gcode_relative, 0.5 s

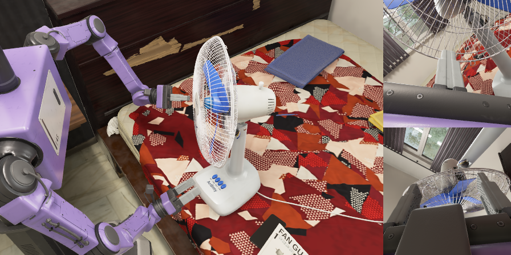R 488 -26 251, 91 33 26, -11 79 -60, 94. L 510 335 342, 88 -45 18, -18 -64 -75, 0. Base. Camera 453 -767 1361, 4 68 -73, 99 -13 -6

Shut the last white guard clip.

T1 G91 G1 X0.0 Y0.0 Z0.0 A0.0 B0.0 C0.0 S94.0
T2 G91 G1 X25.7 Y-25.1 Z-46.7 A-9.4 B-0.6 C4.7 S0.3
